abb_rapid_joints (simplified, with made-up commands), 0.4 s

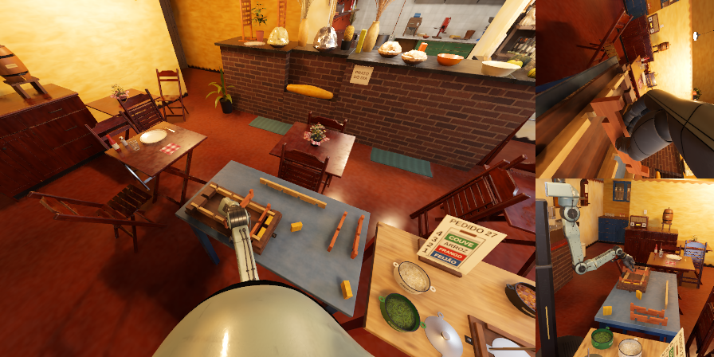R joints -8 4 111 7 -65 -59, 634 87 123, 48 -35 -81, 58 81 0, 8, tips 20 43 148, 31 70 150, 9 70 150, -14 51 67. Torso joints 745. Base. Head -7 46. Camera 110 -9 887, 69 -8 -72, -12 -99 0
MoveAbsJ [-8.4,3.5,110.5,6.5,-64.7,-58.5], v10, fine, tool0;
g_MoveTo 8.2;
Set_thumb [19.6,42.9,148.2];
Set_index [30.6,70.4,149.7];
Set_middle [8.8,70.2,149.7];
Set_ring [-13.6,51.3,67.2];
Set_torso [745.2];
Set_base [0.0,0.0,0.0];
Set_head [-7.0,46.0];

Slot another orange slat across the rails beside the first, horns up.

MoveAbsJ [-8.3,3.0,109.1,7.0,-62.5,-59.0], v30, fine, tool0;
g_MoveTo 0.0;
Set_thumb [22.4,65.8,139.4];
Set_index [28.6,60.1,145.8];
Set_middle [7.6,58.3,143.9];
Set_ring [-13.6,50.5,67.7];
